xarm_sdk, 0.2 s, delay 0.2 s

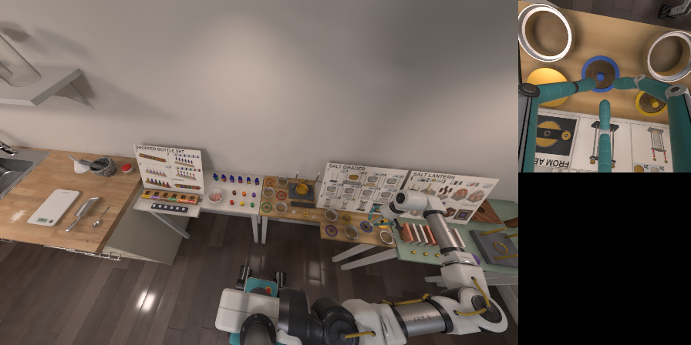R 482 -556 932, 0 1 -100, 33 95 1, 26, tips 0 -20 200, 17 10 199, -17 10 200. Base. Camera 74 -1 1876, 56 10 -82, 16 -99 -1
arm.set_servo_cartesian([482.1, -556.1, 932.3, 179.5, 0.1, 160.9])
arm.set_gripper_position(128)
arm.move_thumb(0.0, -19.5, 199.6)
arm.move_index(16.9, 9.7, 199.3)
arm.move_middle(-17.0, 10.2, 199.8)
base.move(0.0, 0.0, 0.0)

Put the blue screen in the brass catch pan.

arm.set_servo_cartesian([479.9, -567.1, 914.1, 179.8, 0.3, 160.9])
arm.move_thumb(0.0, -19.2, 199.9)
arm.move_index(16.6, 9.6, 199.6)
arm.move_middle(-16.8, 9.6, 199.7)
base.move(0.1, 0.1, 0.0)
